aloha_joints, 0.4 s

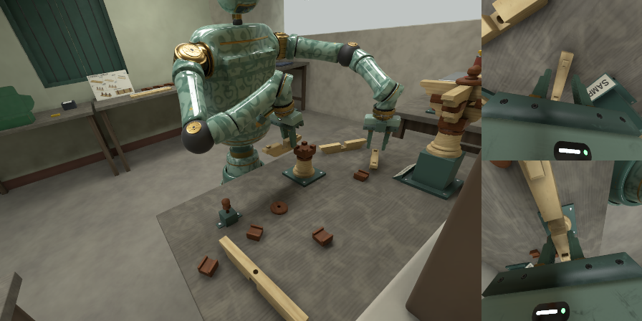R joints 58 33 -64 126 106 -121 41, 367 -83 161, 3 20 -98, -99 17 0, 23. L joints 86 31 -103 72 110 -83 -6, 559 218 73, 0 0 -100, 96 30 0, 40. Torso joints 326. Base. Camera 788 -667 510, -67 55 -50, 68 72 -11
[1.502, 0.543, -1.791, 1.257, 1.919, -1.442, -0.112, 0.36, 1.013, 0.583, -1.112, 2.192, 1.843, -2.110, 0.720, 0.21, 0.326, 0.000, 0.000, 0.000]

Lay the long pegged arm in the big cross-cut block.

[1.505, 0.545, -1.791, 1.260, 1.921, -1.444, -0.110, 0.36, 1.121, 0.314, -1.164, 1.956, 1.842, -2.143, 0.781, 0.00, 0.325, 0.000, 0.000, 0.000]
